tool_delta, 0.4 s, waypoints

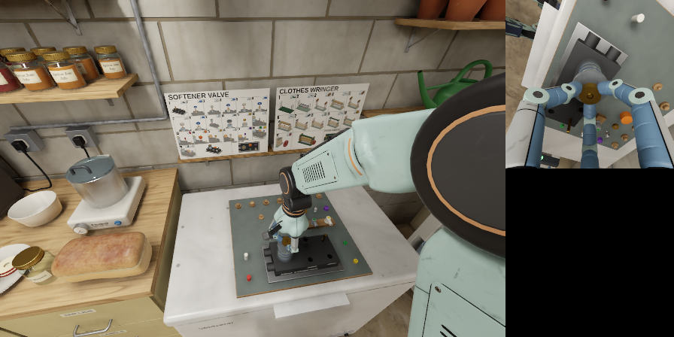R 105 558 336, 0 100 0, -16 0 99, 23, tips 0 -19 146, 17 10 146, -17 10 146. Base. Camera 704, 0 63 78, 100 0 0

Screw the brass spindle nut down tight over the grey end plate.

R500500499500500597485t500510495i487492493m513492493 B500500500
